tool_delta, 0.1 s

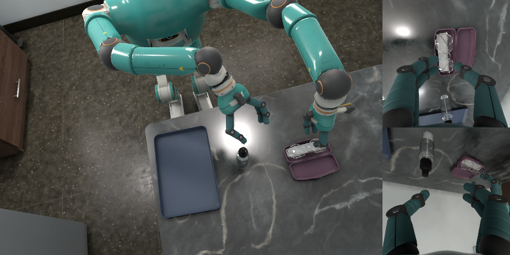R 72 702 309, 46 75 -47, 72 -1 69, 66, tips 0 -42 145, 12 41 146, -12 41 146. L 262 795 312, 4 99 -16, 11 -16 -98, 29, tips 0 24 146, 12 -22 147, -12 -22 147. Camera 893, -13 90 42, 99 15 0

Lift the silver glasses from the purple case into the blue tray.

R499501506500498499501t500500500i500500500m500500500 L501504522502500489501t500501500i500500500m500500500
